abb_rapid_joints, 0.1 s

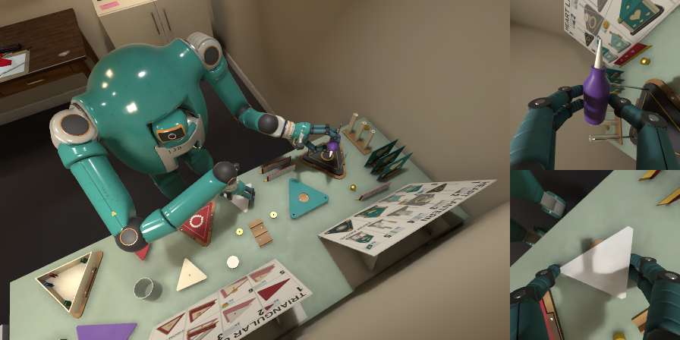R joints 69 29 -61 105 69 -91 49, 364 18 18, -10 16 -98, 84 55 1, 98, tips 0 -60 146, 12 55 147, -12 56 147. L joints 22 16 -6 125 -35 -74 52, 538 341 172, 84 49 -23, -10 -27 -96, 31, tips 0 26 145, 12 -22 147, -12 -22 147. Torso joints 465. Base. Camera 736 -227 886, -39 37 -85, 74 67 -5
T_ROB_R: MoveAbsJ [68.6,29.0,-61.2,104.8,69.5,-90.6,49.3], vmax, fine, tool0;
T_ROB_R: g_MoveTo 98.2;
T_ROB_R: Set_thumb [0.0,-59.8,145.7];
T_ROB_R: Set_index [11.5,55.5,147.0];
T_ROB_R: Set_middle [-11.5,55.5,146.6];
T_ROB_L: MoveAbsJ [22.3,16.1,-6.2,124.6,-34.7,-73.7,51.8], vmax, fine, tool0;
T_ROB_L: g_MoveTo 30.7;
T_ROB_L: Set_thumb [0.0,25.8,145.3];
T_ROB_L: Set_index [11.5,-21.8,146.9];
T_ROB_L: Set_middle [-11.5,-22.2,146.7];
Set_torso [464.9];
Set_base [0.0,0.0,0.0];

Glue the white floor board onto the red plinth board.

T_ROB_R: MoveAbsJ [68.6,29.0,-61.2,104.7,69.5,-90.6,49.2], vmax, fine, tool0;
T_ROB_R: g_MoveTo 83.2;
T_ROB_R: Set_thumb [0.0,-56.3,146.2];
T_ROB_R: Set_index [11.5,52.7,147.4];
T_ROB_R: Set_middle [-11.5,53.3,147.1];
T_ROB_L: g_MoveTo 16.0;
T_ROB_L: Set_thumb [0.0,14.3,142.4];
T_ROB_L: Set_index [11.5,-13.5,144.3];
T_ROB_L: Set_middle [-11.5,-13.3,144.7];
Set_base [-0.1,0.1,0.0];
